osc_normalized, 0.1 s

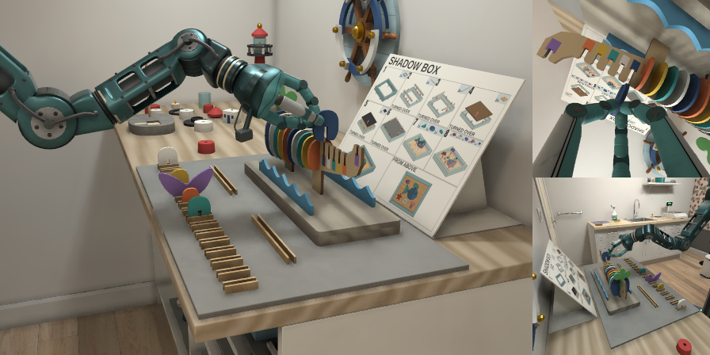R 583 440 188, 61 63 -49, -71 70 2, 1, tips 0 -14 151, 4 3 151, -6 4 148. Base. Camera 970 -478 406, -44 84 -32, 89 47 0

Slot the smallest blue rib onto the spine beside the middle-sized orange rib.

[-0.001, -0.001, -0.060, 0.003, 0.007, 0.007, 0.76, 0.000, 0.000, 0.000, 0.000, 0.000, 0.000, 0.000, 0.000, 0.000, 0.000, 0.000, 0.000]
